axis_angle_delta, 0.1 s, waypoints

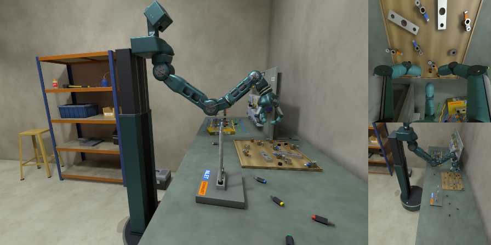R 635 -59 137, -2 0 -100, -91 42 2, 38, tips 0 -27 137, 24 14 137, -24 14 136. Base. Camera 421 -1002 342, -22 95 -20, 98 22 -3

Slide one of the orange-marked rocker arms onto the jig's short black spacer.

position: 4.0 5.5 -3.4; rotation: 0.05 -0.11 0.99 9.3; gripper: 3.8; thumb: 0.0 -0.1 0.0; index: 0.0 0.0 0.0; middle: 0.0 0.0 0.0
base: 0.0 0.0 0.0
